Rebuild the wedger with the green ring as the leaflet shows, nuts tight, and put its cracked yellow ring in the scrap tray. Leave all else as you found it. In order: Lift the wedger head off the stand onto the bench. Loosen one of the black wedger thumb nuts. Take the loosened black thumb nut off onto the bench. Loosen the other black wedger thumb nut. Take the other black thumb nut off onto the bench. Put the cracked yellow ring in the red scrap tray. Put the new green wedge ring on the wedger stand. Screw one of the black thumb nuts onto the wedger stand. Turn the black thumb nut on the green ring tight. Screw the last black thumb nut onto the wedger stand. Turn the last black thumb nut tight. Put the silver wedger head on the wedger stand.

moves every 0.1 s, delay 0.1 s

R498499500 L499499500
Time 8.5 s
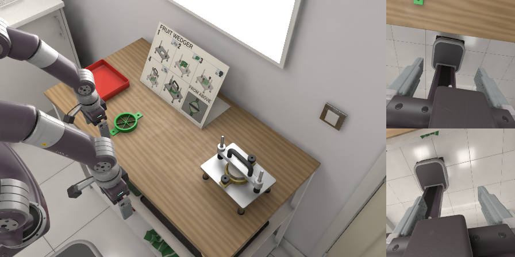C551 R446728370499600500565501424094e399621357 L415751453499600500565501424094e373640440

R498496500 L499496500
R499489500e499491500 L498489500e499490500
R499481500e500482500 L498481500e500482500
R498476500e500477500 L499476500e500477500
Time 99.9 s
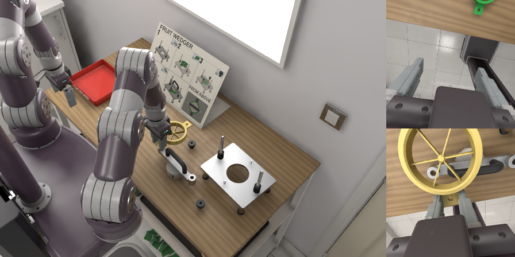C551 R466772457501600499567499426029e461653424 L381746487500600500569500428094e383623461

R472518543502499500500
R473522539
R476523532501499500500
R480520524501499500500
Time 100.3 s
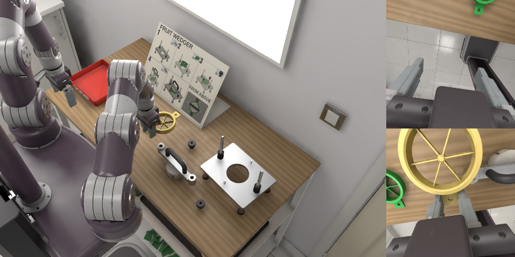C551 R455780473501600498568498427029e453669430 L381746487500600500569500428094e383623460

R489512513
R496504504
hold
hold
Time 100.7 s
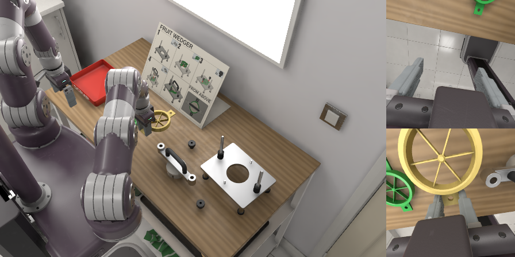C551 R452784477501600499568499427029e451674431 L381746487500600500569500428094e383623460

hold
hold
R501500499
hold
hold
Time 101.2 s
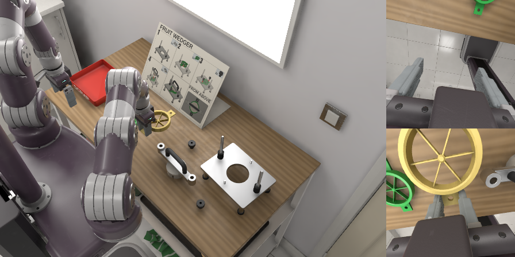C551 R452784477501600499568499427029e452674431 L381746487500600500569500428094e383623460

hold
B500502500
B500507500
B500515500
B500524500
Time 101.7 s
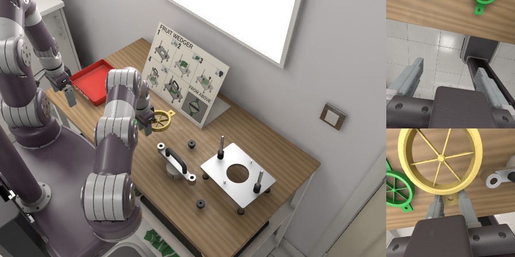C551 R451784478500600500568499427029e450675433 L380745488500600500569500428094e381623463

B500532500
B501539500
B501546501
R499499500 B501552501
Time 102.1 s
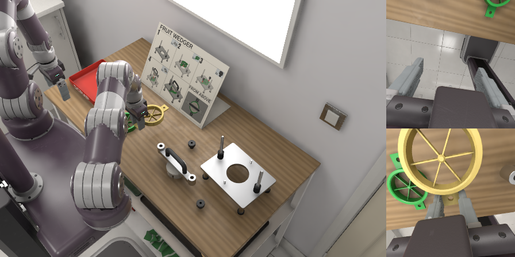C551 R441784489500600499568499427029e439675444 L370745498500600500569500428094e370623474

B500556500
B500560500
B500562501
B501564501
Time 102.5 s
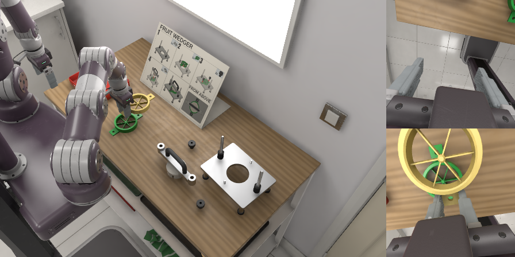C551 R425784506501600499568499427029e422675462 L353746516500600500569500428094e353623492

B501565500
B501564500
B501562501
B501558501
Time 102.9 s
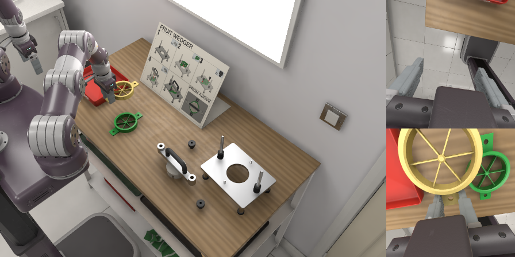C551 R406784526501600499569499427029e404674482 L335746536500600500569500428094e335623511

B500554500
B500548500
B500543500
B501536501
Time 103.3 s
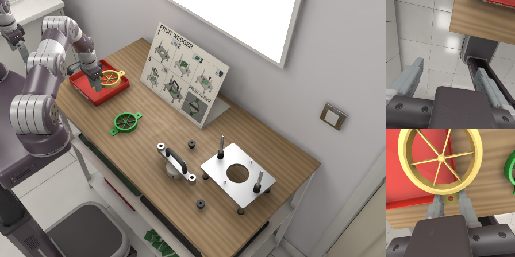C551 R389784543501600499569499427029e389674497 L318746553500600500569500428094e320623526

B501528500
B500520500
B500512500
hold
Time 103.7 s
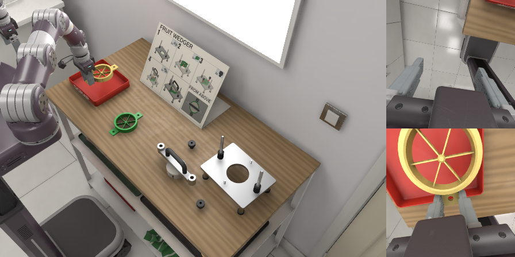C551 R383784550501600499569499427029e383674503 L312746560500600500569500428094e314623533

hold
hold
hold
hold
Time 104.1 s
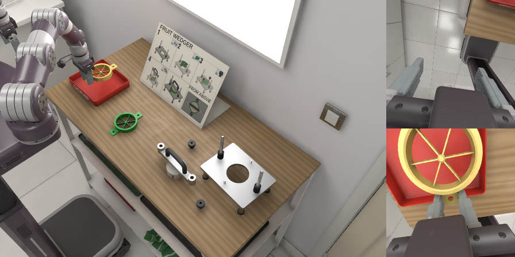C551 R383784550500600499569499427029e383674504 L312745559500600500569500428094e314623533

R499519496
R500539491501501500500
R501545491
R501537495
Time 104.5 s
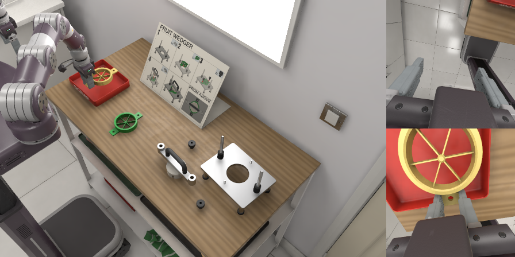C551 R383794548500600499568499427029e383685504 L312746560500600500569500428094e314623533

R500526498
R500516499
R500507499
hold
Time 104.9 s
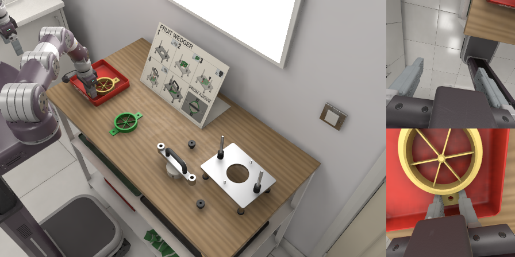C551 R383804548500600500568500427029e383693503 L312746560500600500569500428094e314623533

hold
hold
R500500498500500500519
hold
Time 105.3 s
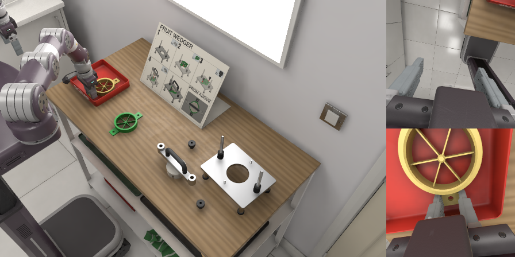C551 R383805548500600500568500427038e383693503 L312746560500600500569500428094e314623533

hold
hold
R500492499
R500480499
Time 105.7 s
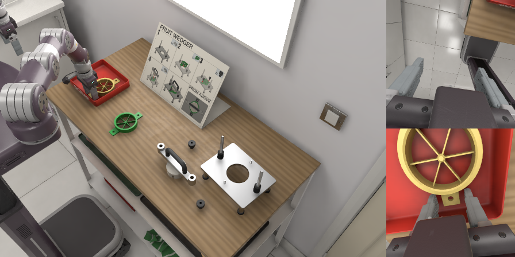C551 R383803548500600500568500427048e383692504 L312746560500600500569500428094e314623533

R501471498
R503467496
R508470488500500500512
R515475477
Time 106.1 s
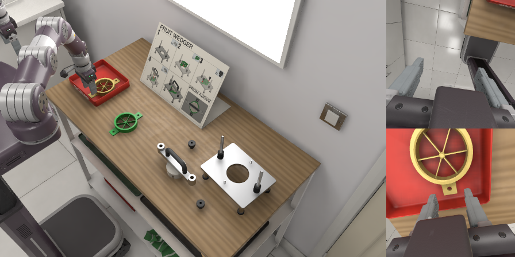C551 R385792546500600501568500427059e384678504 L312746560500600500569500428094e314623533

R521483466
R525491458499499500500
R527497454
R527500453
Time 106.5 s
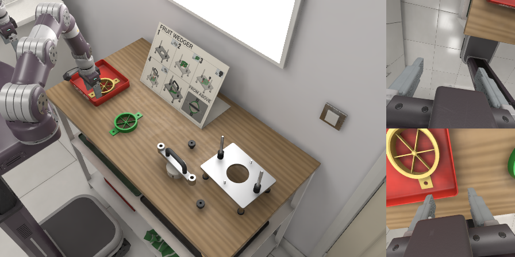C551 R396787528500600501569500427060e391666501 L312746560500600500569500428094e314623533

R527502452
R527503453
R527505453
R527506454
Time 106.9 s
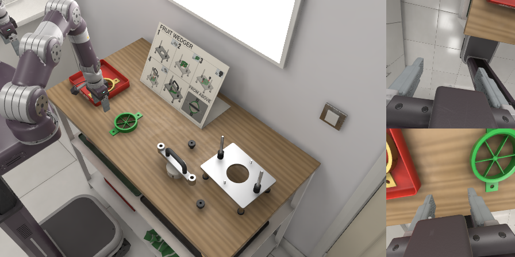C551 R405789511500600501569500427060e402663498 L312746560500600500569500428094e314623533

R524508458e531504493 Le500500499
R521509465e528507494 Le500500498
R515507476
R507504487
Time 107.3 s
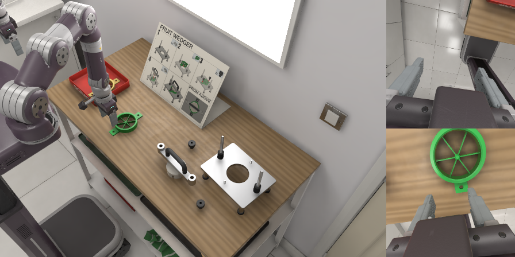C551 R414792497500600500569500427060e413665495 L312745560500600500569500428094e314623533

hold
R499499499500500500500
R499499499
hold
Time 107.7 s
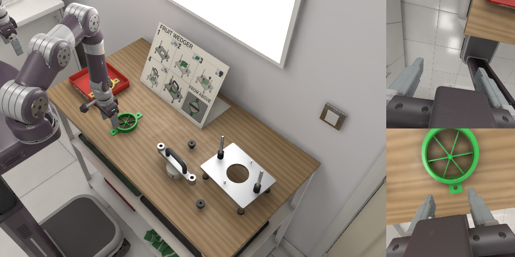C551 R414792496500600500569500427060e413665494 L312746560500600500569500428094e314623533

hold
R502510494500500500485
R503520490500500500481
R502522491
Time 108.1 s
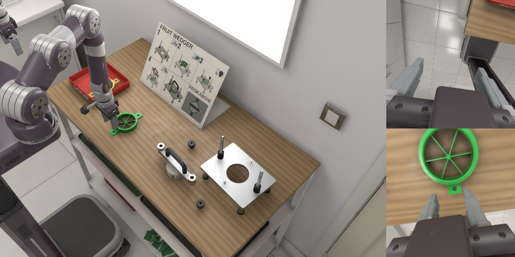C551 R415797494500600500569500427041e415669495 L312746560500600500569500428094e314623533

R501519495500501500500
R500517497
R500515498
R500509498 L500499498
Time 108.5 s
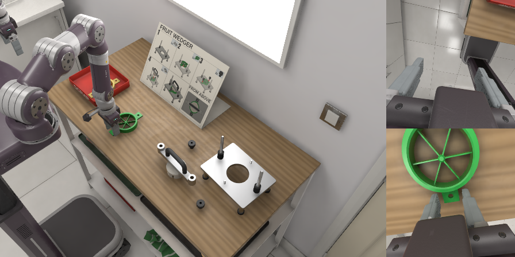C551 R415804493500600500568500427041e416677495 L312746560500600500569500428094e314623533

hold
hold
R500499499500500500460
hold
hold
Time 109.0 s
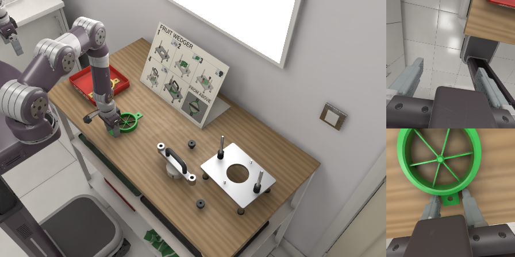C551 R415805493500600500568500427029e416678495 L312746559500600500569500428094e314623533

hold
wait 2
R503484499
R508468498
R517457499501501500500
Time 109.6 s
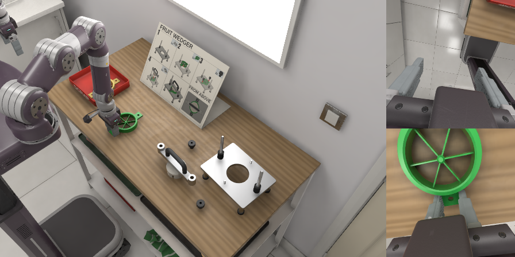C551 R416801494500600500568500427029e417672494 L312746560500600500569500428094e314623533

R525455498
R532455498499501500500
R536456498499502500500
R537457499
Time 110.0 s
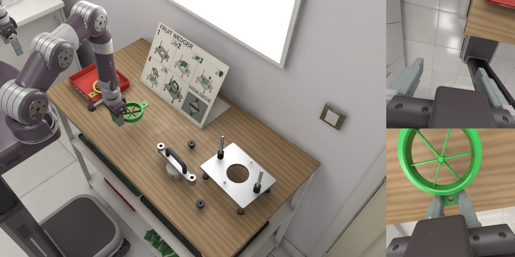C551 R428781493500600500567500426029e423654485 L312746559500600500569500428094e314623533

R537457499500502500500
R538457498
R538459498
R539459498499502500500
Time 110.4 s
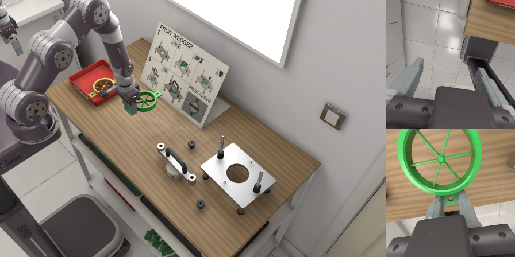C551 R444764493500600500565501424029e428641474 L312746559500600500569500428094e314623533

R538460498
R534463498
R527470498500501499500
R516482499
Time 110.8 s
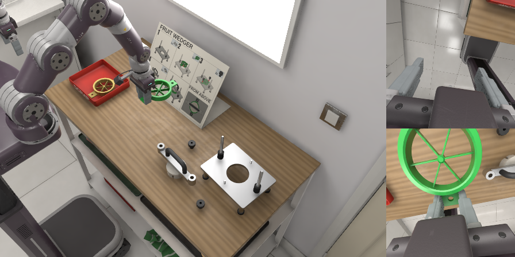C551 R458749492499600500564500423029e429634466 L312745559500600500569500428094e314623533

hold
hold
hold
hold
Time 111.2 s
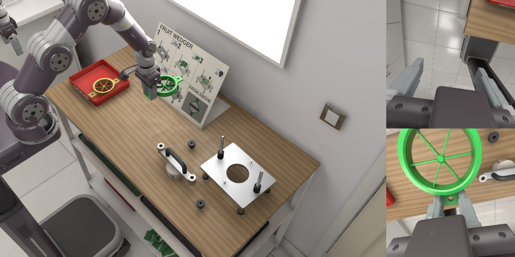C551 R459748493500600500564500423029e429633466 L312745559500600500569500428094e314623533

hold
R499499499
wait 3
B500498500
B500491500
B500481500
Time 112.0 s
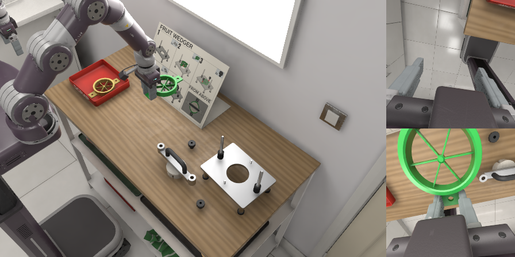C551 R459748493500600500564500423029e430633465 L312746559500600500569500428094e315623532

B499470500
B499460500
B499452500
B500444500
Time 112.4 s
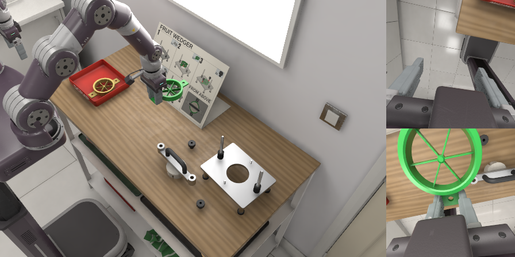C551 R468748483500600500564500423029e441633453 L321746549500600500569500428094e326623520

B499438500
R499499500 B499433500
B499431500
B499429501
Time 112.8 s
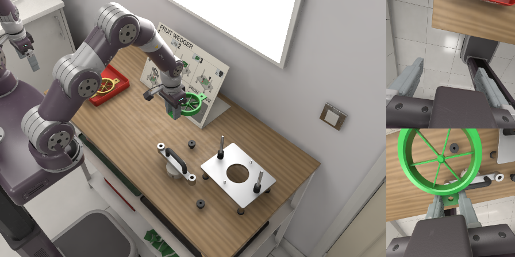C551 R486748463500600500564500423029e460633434 L340746530500600500569500428094e344623501

B499429501
B499431500
B499435500
B499439500
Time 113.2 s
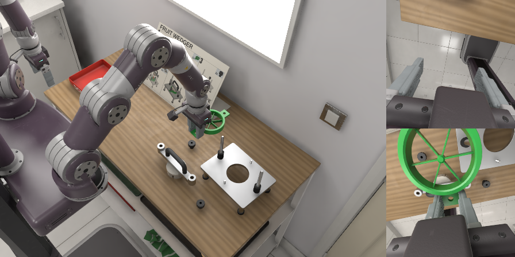C551 R507748442500600500564500423029e479633413 L360745508500600500569500428094e364623480

B500446500
B500454500
B499463500
B499473500
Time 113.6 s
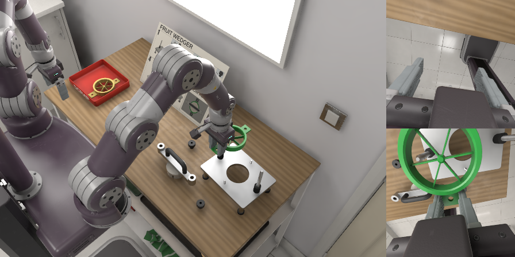C551 R523748425499600500564500423029e493633398 L376745491499600500569501428094e377623465

B500483500
hold
hold
hold
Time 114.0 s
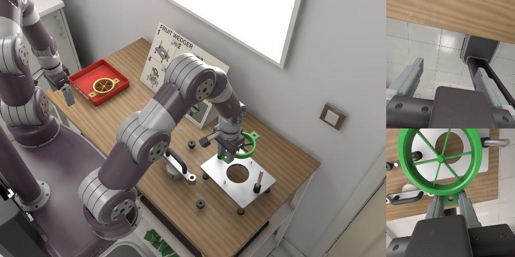C551 R526748422500600500564500423029e496633395 L379745488499600500570501428094e380623462

hold
hold
hold
hold
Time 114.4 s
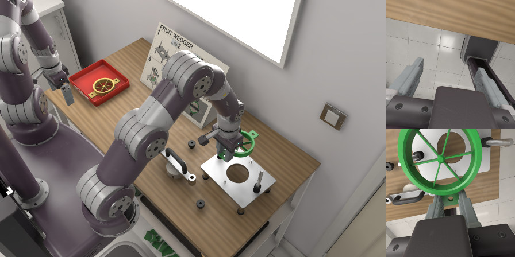C551 R525748422500600500564500423029e496633395 L378746489500600500569500428094e380623462

hold
hold
R499501499
R501513498
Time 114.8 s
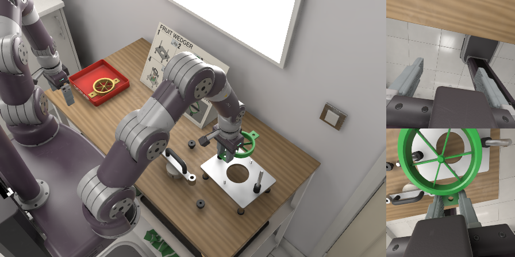C551 R525748422500600500564500423029e496633395 L378745489500600500569500428094e380623462

R503528497
R504540496
R505545496
R504542496
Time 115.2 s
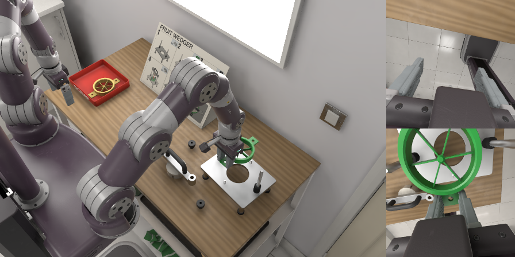C551 R527761421499600499564500423029e502645399 L378745489500600500569500428094e380623462

R502533496
R500518497501500499500
R499506498
hold
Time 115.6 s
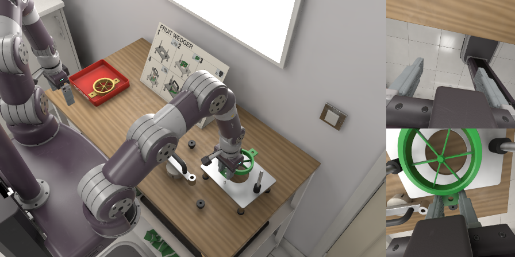C551 R528772421500600500564500423029e505652401 L379745489500600500569500428094e380623462

hold
R499508497
R499517496500501500500
R499520496
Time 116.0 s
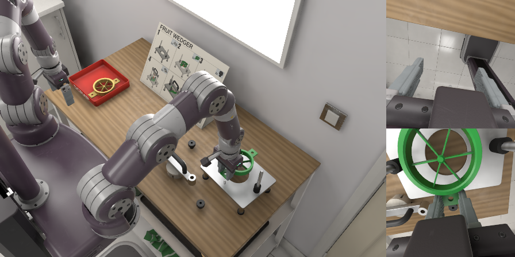C551 R527775420500600500564500423029e506655402 L378745489500600500569500428094e380623462

R499516497
R499509498
hold
hold
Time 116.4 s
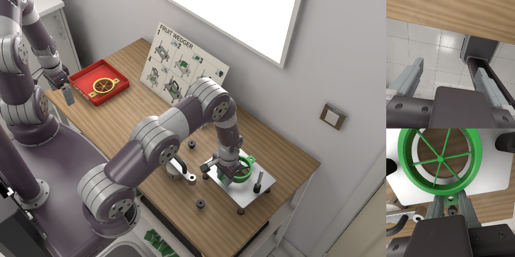C551 R527781419500600500563500422029e507659402 L379745489500600500569500428094e380623462

hold
R500503499
R500506499501500499500
R500508498
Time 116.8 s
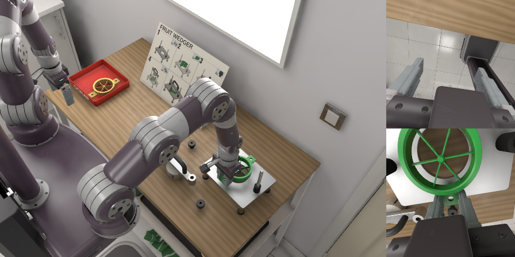C551 R527782419500600500563500422029e507660402 L378745489500600500569500428094e380623462

R500509498
R499509499
R499508499
R500505499
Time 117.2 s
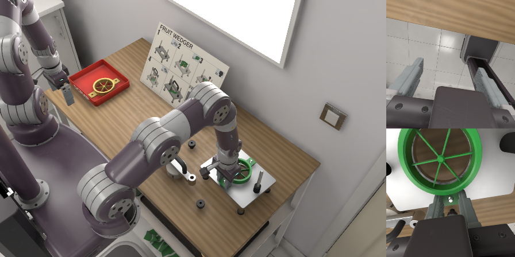C551 R527786419501600500563500422029e508664403 L378745489500600500569500428094e380623462

hold
hold
hold
R500500499500500500519
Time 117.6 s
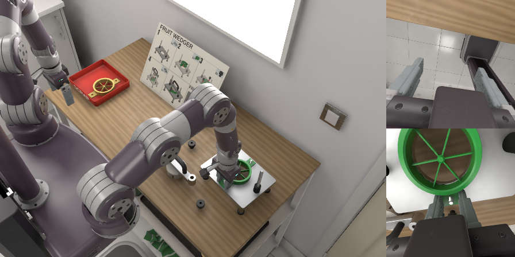C551 R527787419501600500563500422029e508664403 L378746489500600500570500428094e380623462

hold
hold
hold
R499497499
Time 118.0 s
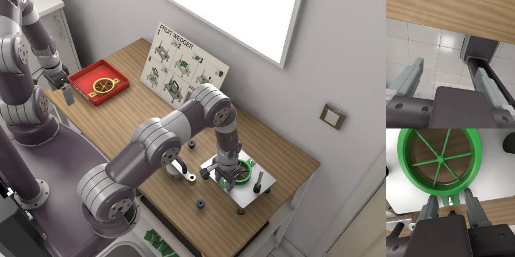C551 R527787419500600500563500422048e508664403 L379745489500600500569500428094e380623462

R499487499500499500500
R498476498500496500500
R494475495500483500500
R488481491500469500500
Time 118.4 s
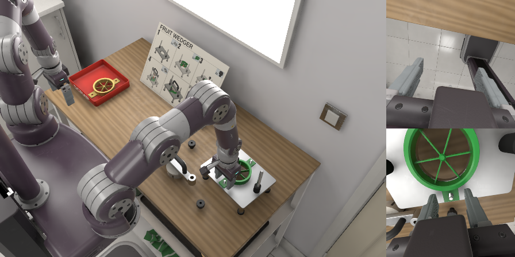C551 R527781419501600500567500426048e507657402 L379745489500600500569500428094e380623462

R483487488500462500500
R480492486499461500500
R477499484499461500500
R476504484499461501500
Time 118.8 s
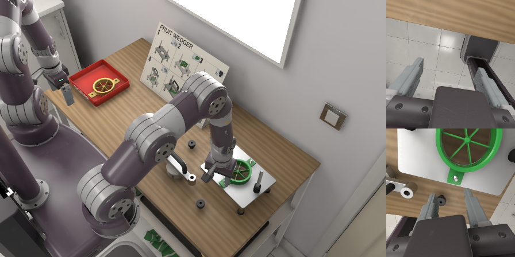C551 R518776413501600501598499478048e504651401 L378745489500600500570500428094e380623462

R477510484500461501500
R479515485500461500500
R483520488500461500500
R486522491500461500500e506520508 Le500500499
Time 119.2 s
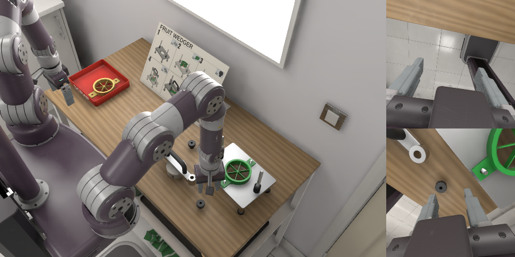C551 R510781408500600500596500527048e504656402 L378745489500600500569500428094e380623462

R490524494500461500500
R493524496500464500500
R496515497500477500500
hold
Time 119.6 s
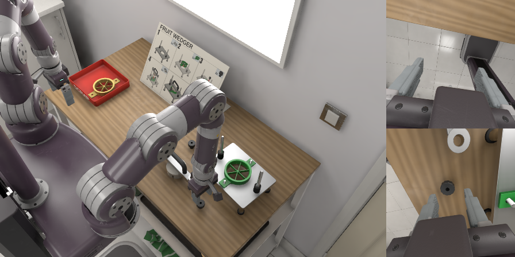C551 R507791406499600500569501572048e506664405 L379746489500600500569500428094e380623462

R500499499
hold
R500501499
R498510497
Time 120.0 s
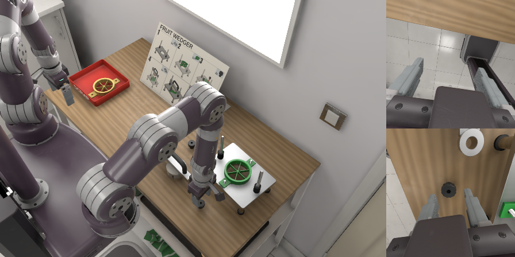C551 R506792406500600500567500575048e506665405 L378745489500600500570500428094e380623462

R497519496
R498521497
R499517498
R500510498
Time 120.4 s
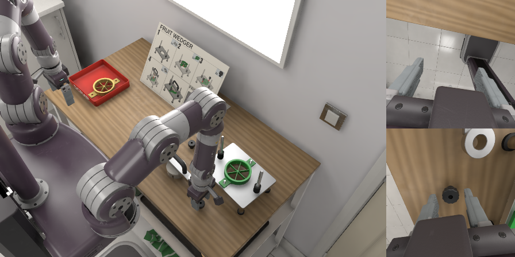C551 R506800405499600500567501574048e507672406 L379745489500600500569500428094e380623462

hold
hold
R499499499501500499460
R499499499501500500460
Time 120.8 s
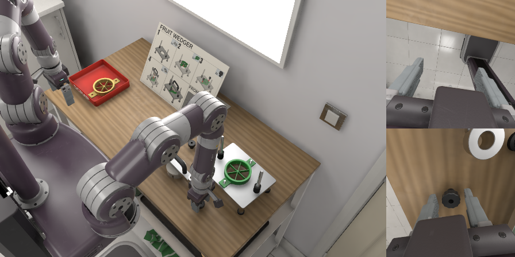C551 R506801405500600500567500574048e507673406 L378745489500600500570500428094e380623462

R500499499500500500460
hold
hold
hold
